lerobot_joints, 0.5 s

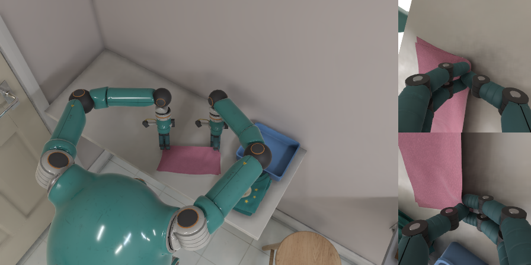R joints 103 45 -82 76 102 -97 31, 504 -146 829, -34 -13 -93, 86 35 -36, 0, tips 0 -3 142, 12 5 145, -12 3 144. L joints 90 43 -63 95 98 -91 -87, 427 40 830, -33 -16 -93, 86 37 -37, 0, tips 0 4 142, 12 -2 144, -12 -3 145. Torso joints 413. Base. Camera -254 -399 2280, 47 20 -86, 40 -92 1
{"right_j1.pos": 103.2, "right_j2.pos": 45.1, "right_j3.pos": -81.9, "right_j4.pos": 76.4, "right_j5.pos": 102.2, "right_j6.pos": -97.2, "right_j7.pos": 31.0, "right_grip.pos": 0, "right_thumb_x.pos": 0.0, "right_thumb_y.pos": -3.0, "right_thumb_z.pos": 141.6, "right_index_x.pos": 11.5, "right_index_y.pos": 5.3, "right_index_z.pos": 144.6, "right_middle_x.pos": -11.5, "right_middle_y.pos": 3.1, "right_middle_z.pos": 143.6, "left_j1.pos": 89.9, "left_j2.pos": 43.3, "left_j3.pos": -62.9, "left_j4.pos": 95.3, "left_j5.pos": 98.5, "left_j6.pos": -90.8, "left_j7.pos": -86.8, "left_grip.pos": 0, "left_thumb_x.pos": 0.0, "left_thumb_y.pos": 4.5, "left_thumb_z.pos": 142.1, "left_index_x.pos": 11.5, "left_index_y.pos": -2.3, "left_index_z.pos": 144.0, "left_middle_x.pos": -11.5, "left_middle_y.pos": -2.7, "left_middle_z.pos": 144.7, "t1.pos": 413.0, "forward.pos": 0.0, "left.pos": 0.0, "turn_left.pos": 0.0}

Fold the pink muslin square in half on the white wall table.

{"right_j1.pos": 105.8, "right_j2.pos": 36.8, "right_j3.pos": -83.3, "right_j4.pos": 65.5, "right_j5.pos": 98.6, "right_j6.pos": -99.0, "right_j7.pos": 16.9, "right_grip.pos": 0, "right_thumb_x.pos": 0.0, "right_thumb_y.pos": 19.0, "right_thumb_z.pos": 126.2, "right_index_x.pos": 11.5, "right_index_y.pos": -15.5, "right_index_z.pos": 133.5, "right_middle_x.pos": -11.5, "right_middle_y.pos": -13.6, "right_middle_z.pos": 134.3, "left_j1.pos": 87.5, "left_j2.pos": 46.9, "left_j3.pos": -61.6, "left_j4.pos": 100.9, "left_j5.pos": 97.2, "left_j6.pos": -87.0, "left_j7.pos": -74.4, "left_grip.pos": 0, "left_thumb_x.pos": 0.0, "left_thumb_y.pos": -19.1, "left_thumb_z.pos": 126.2, "left_index_x.pos": 11.5, "left_index_y.pos": 14.8, "left_index_z.pos": 133.6, "left_middle_x.pos": -11.5, "left_middle_y.pos": 18.1, "left_middle_z.pos": 132.3, "t1.pos": 412.8, "forward.pos": 0.0, "left.pos": 0.0, "turn_left.pos": 0.0}
